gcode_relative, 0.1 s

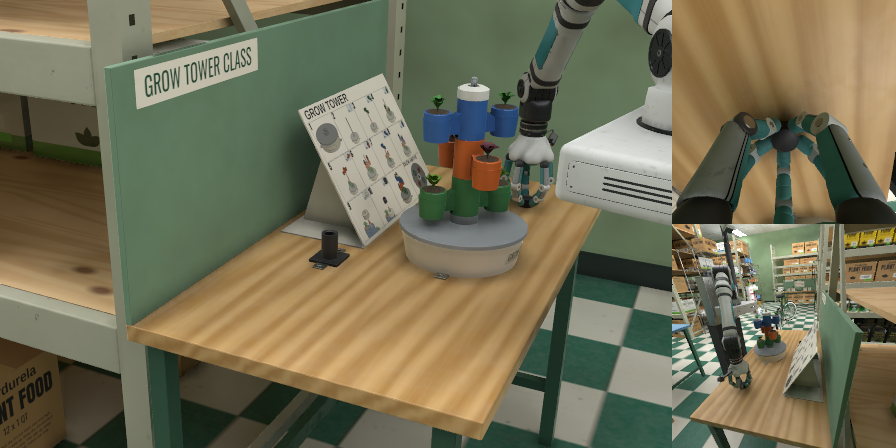R 502 -443 22, 0 0 -100, -54 84 0, 28, tips 0 -20 147, 20 -6 146, 13 19 147, -14 19 146, -20 -6 146. Base. Camera -259 1232 655, 57 -73 -37, -78 -62 2

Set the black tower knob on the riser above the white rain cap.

G91 G1 X0.8 Y7.3 Z15.8 A-0.1 B-0.1 C0.5 S13.5
